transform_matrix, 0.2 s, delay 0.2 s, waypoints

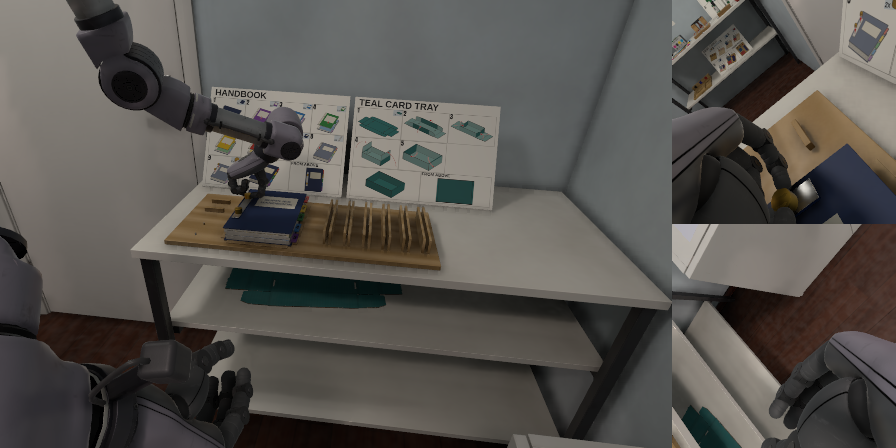R 274 -207 183, 37 90 -23, 26 -34 -91, 16, tips 15 31 124, 22 62 125, 5 62 125, -12 63 122, -31 63 109. L 309 450 54, 0 0 -100, 93 -36 0, 5, tips 14 -31 108, 22 -58 109, 5 -44 69, -11 -40 61, -27 -38 55. Base. Camera 297 -485 491, 23 85 -48, 97 -23 5
right matrix: 0.892 0.259 0.370 0.274 -0.276 -0.336 0.901 -0.207 0.357 -0.905 -0.229 0.183; gripper: 0.016; thumb: 0.015 0.031 0.124; index: 0.022 0.062 0.125; middle: 0.005 0.062 0.125; ring: -0.012 0.063 0.122; little: -0.031 0.063 0.109
left matrix: 0.360 0.933 0.001 0.309 0.933 -0.360 -0.004 0.450 -0.004 0.003 -1.000 0.054; gripper: 0.005; thumb: 0.014 -0.031 0.108; index: 0.022 -0.058 0.109; middle: 0.005 -0.044 0.069; ring: -0.011 -0.040 0.061; little: -0.027 -0.038 0.055
base: 0.000 0.000 0.000

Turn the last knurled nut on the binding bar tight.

right matrix: 0.891 0.262 0.371 0.273 -0.279 -0.329 0.902 -0.206 0.359 -0.907 -0.220 0.183; gripper: 0.017; thumb: 0.016 0.031 0.124; index: 0.022 0.063 0.125; middle: 0.005 0.062 0.126
left matrix: 0.957 0.289 0.004 0.308 0.289 -0.957 -0.003 0.453 0.003 0.004 -1.000 0.054; gripper: 0.000; thumb: 0.017 -0.043 0.104; index: 0.021 -0.048 0.103; middle: 0.005 -0.044 0.064; ring: -0.011 -0.041 0.058; little: -0.027 -0.039 0.052
